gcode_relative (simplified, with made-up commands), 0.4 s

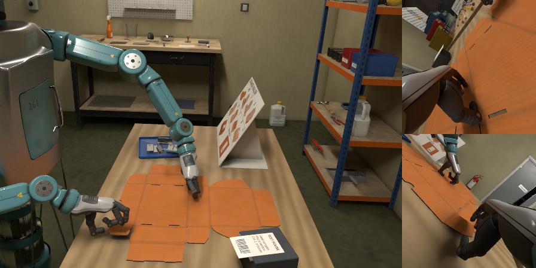R 361 -161 21, 34 6 -94, 92 19 34, 26, tips 16 18 107, 16 75 108, 6 43 74. L 571 73 0, 18 1 -98, -28 96 -4, 26, tips 17 -18 106, 16 -75 108, 6 -44 74. Base. Camera 596 -995 657, 0 93 -38, 100 2 4

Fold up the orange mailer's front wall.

T1 G91 G1 X2.5 Y-1.2 Z-5.0 A0.0 B0.0 C0.0 S25.8
T2 G91 G1 X0.0 Y0.0 Z0.0 A0.0 B0.0 C0.0 S27.6
T2 M100 (thumb) -1.3 1.0 0.3
